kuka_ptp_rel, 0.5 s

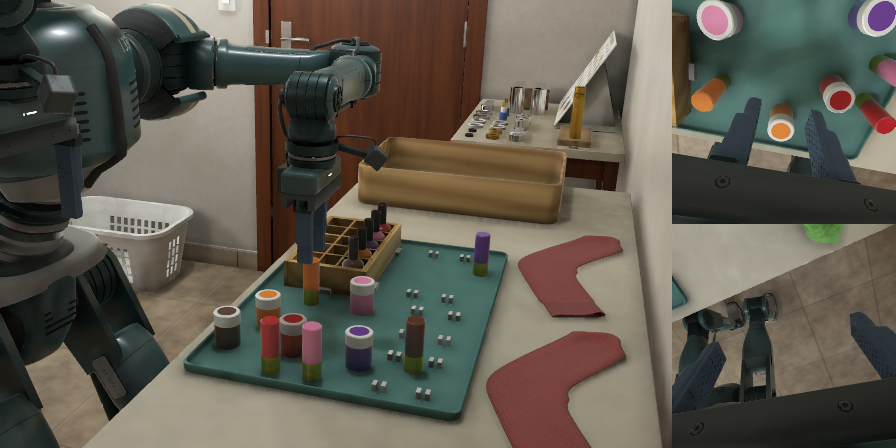R joints 114 76 -85 128 -67 108 -124, 310 -301 270, 0 0 -100, 0 -100 0, 110. L joints 88 33 -87 111 -91 92 88, 403 91 130, 0 0 -100, 17 -99 0, 40. Torso joints 384. Base. Camera 886 -786 520, -43 84 -33, 89 46 2

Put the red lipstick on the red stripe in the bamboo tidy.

R: PTP_REL {A1 0.08, A2 -0.04, A3 -0.04, A4 0.01, A5 0.04, A6 0.01, A7 0.05}
L: PTP_REL {A1 -1.76, A2 -18.78, A3 -1.39, A4 -14.21, A5 -2.60, A6 -1.49, A7 5.07}
